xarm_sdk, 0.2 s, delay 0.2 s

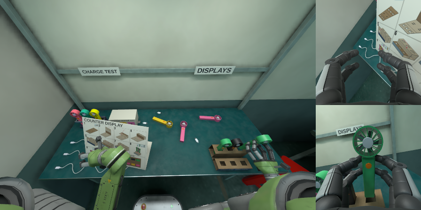R 379 -563 192, 98 -3 17, 0 -99 -15, 23, tips 18 -19 146, 18 20 146, -18 20 145, -18 -19 146. L 321 338 211, 28 77 -58, 59 -61 -53, 45, tips 18 30 147, 18 -31 147, -18 -31 147, -18 31 147. Base. Camera 112 -2 772, 71 -1 -70, -2 -100 0
right.set_servo_cartesian([379.3, -562.7, 191.5, -42.0, -76.7, -138.8])
right.set_gripper_position(154)
right.move_thumb(18.1, -18.8, 145.5)
right.move_index(18.4, 20.1, 145.7)
right.move_middle(-18.4, 20.3, 145.4)
right.move_ring(-18.4, -18.7, 145.6)
left.set_servo_cartesian([320.9, 338.5, 210.7, -137.3, -38.5, 14.1])
left.set_gripper_position(302)
left.move_thumb(18.4, 30.2, 146.8)
left.move_index(18.4, -30.6, 146.7)
left.move_middle(-18.4, -31.0, 146.8)
left.move_ring(-18.4, 30.5, 146.5)
base.move(0.0, 0.0, 0.0)

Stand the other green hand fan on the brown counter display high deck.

right.set_servo_cartesian([382.0, -562.4, 180.8, -42.3, -76.7, -139.1])
right.set_gripper_position(56)
right.move_thumb(18.1, 13.2, 128.5)
right.move_index(18.4, -24.6, 118.0)
right.move_middle(-18.4, -24.0, 118.2)
right.move_ring(-18.4, 24.2, 118.6)
left.set_servo_cartesian([320.9, 338.4, 210.7, -137.3, -38.4, 14.1])
left.move_thumb(18.4, 30.3, 146.9)
left.move_index(18.4, -30.4, 147.0)
left.move_middle(-18.4, -31.4, 147.2)
left.move_ring(-18.4, 30.4, 146.6)
base.move(0.1, 0.1, 0.0)
